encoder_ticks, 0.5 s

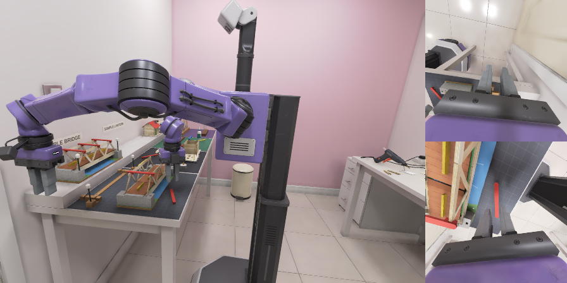R joints 108 -8 68 102 82 75 137, 304 120 91, 0 0 -100, -82 -58 0, 21. L joints 121 56 45 79 -43 -90 -46, 560 420 162, 0 0 -100, 100 5 0, 21. Torso joints 753. Base. Camera 47 855 449, 13 -96 -25, -99 -14 5
3272,1962,2824,3209,2987,2904,3602,21,3425,2682,2562,2950,1563,1019,1522,21,753,0,0,2048

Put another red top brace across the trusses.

3227,1944,2789,3194,2953,2873,3728,21,3425,2682,2562,2950,1563,1019,1522,21,753,0,0,2048
